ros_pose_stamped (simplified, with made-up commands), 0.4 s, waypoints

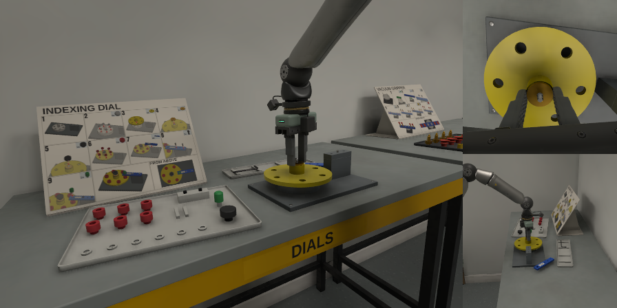R 147 -510 88, 0 0 -100, -98 -20 0, 35. Camera 587 10 260, -42 -88 -22, -89 44 -6
pose: {position: {x: 0.1475, y: -0.5097, z: 0.0878}, orientation: {x: -0.776, y: 0.630, z: 0.002, w: 0.002}}
gripper: {position: 0.0355}

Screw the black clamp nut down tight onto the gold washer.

pose: {position: {x: 0.1474, y: -0.5096, z: 0.0908}, orientation: {x: -0.776, y: 0.630, z: 0.003, w: 0.002}}
gripper: {position: 0.0447}
